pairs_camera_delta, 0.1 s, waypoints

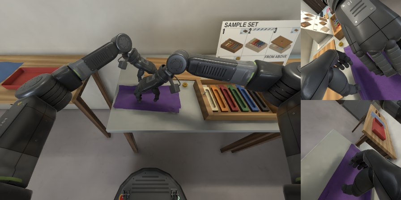R -13 -2 521, -1 60 80, -100 -2 0, 56, tips 15 12 124, 21 82 125, 4 82 125, -13 83 121, -28 85 109. L -11 -93 588, 1 60 80, -100 -1 3, 56, tips 15 -11 125, 21 -82 125, 4 -82 125, -13 -83 122, -27 -84 109. Base. Head 0 43. Camera 468, 0 -60 -80

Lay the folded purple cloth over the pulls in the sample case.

R: position x=-3 y=+8 z=+6 rotation rx=+0.2 ry=-0.8 rz=-1.0 grip=-1 thumb thumb_x=+0 thumb_y=+0 thumb_z=+0 index index_x=+0 index_y=+0 index_z=+0 middle middle_x=+0 middle_y=-1 middle_z=+0 ring ring_x=+0 ring_y=+0 ring_z=+0 little little_x=+0 little_y=-1 little_z=+0 | L: position x=+1 y=+7 z=+8 rotation rx=-0.1 ry=-0.6 rz=-1.0 grip=+1 thumb thumb_x=+0 thumb_y=+0 thumb_z=+0 index index_x=+0 index_y=-1 index_z=+0 middle middle_x=+0 middle_y=-1 middle_z=+0 ring ring_x=+0 ring_y=+0 ring_z=+0 little little_x=+0 little_y=+0 little_z=+0 | base forward=+0 left=+0 turn_left=+0.0 | head pan=-0.2 tilt=+0.0
